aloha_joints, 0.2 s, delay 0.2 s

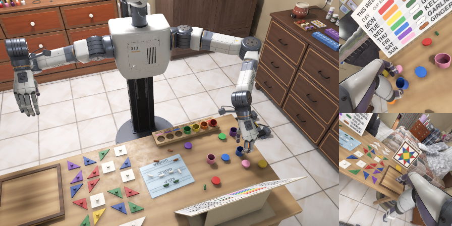R joints -38 73 81 119 89 -97 12, 354 -493 278, 0 0 -100, 100 0 0, 96, tips 15 -12 123, 21 106 124, 4 106 125, -13 107 122, -28 104 102. L joints 89 60 -100 95 -120 53 -128, 631 335 59, 0 0 -100, -100 -7 0, 46, tips 15 -16 124, 24 -77 125, 6 -77 125, -10 -40 66, -21 -39 60. Torso joints 579. Base. Camera 1266 -197 1025, -68 20 -71, 27 96 1
[1.557, 1.044, -1.743, 1.659, -2.089, 0.925, -2.242, 0.47, 0.015, -0.016, 0.124, 0.024, -0.077, 0.125, 0.006, -0.077, 0.125, -0.010, -0.040, 0.066, -0.021, -0.039, 0.060, -0.668, 1.268, 1.420, 2.080, 1.551, -1.691, 0.211, 1.00, 0.015, -0.012, 0.123, 0.021, 0.106, 0.124, 0.004, 0.106, 0.125, -0.013, 0.107, 0.122, -0.028, 0.104, 0.102, 0.579, 0.000, 0.000, 0.000]

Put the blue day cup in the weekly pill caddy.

[1.545, 1.042, -1.745, 1.647, -2.100, 0.909, -2.239, 0.47, 0.015, -0.016, 0.124, 0.024, -0.077, 0.125, 0.006, -0.077, 0.125, -0.010, -0.040, 0.066, -0.021, -0.039, 0.059, -0.667, 1.268, 1.420, 2.080, 1.551, -1.691, 0.211, 1.00, 0.015, -0.012, 0.123, 0.021, 0.106, 0.124, 0.004, 0.106, 0.125, -0.013, 0.107, 0.122, -0.028, 0.104, 0.102, 0.579, 0.000, 0.000, 0.000]
